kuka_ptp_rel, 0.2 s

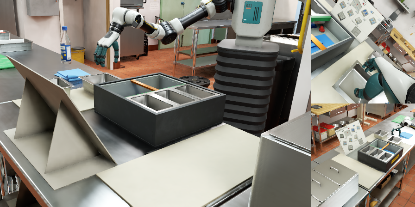R joints 32 48 76 38 -78 7, 515 -580 1060, -5 2 -100, 95 -32 -6, 66, tips 16 9 124, 21 95 125, 4 86 125, -13 95 121, -19 34 62. Torso joints 447. Base. Camera 1779 86 1395, -89 -30 -35, -34 94 4

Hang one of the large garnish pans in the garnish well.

PTP_REL {A1 -1.01, A2 -0.68, A3 -5.49, A4 -2.36, A5 4.92, A6 1.50}
GRIP(65.9)
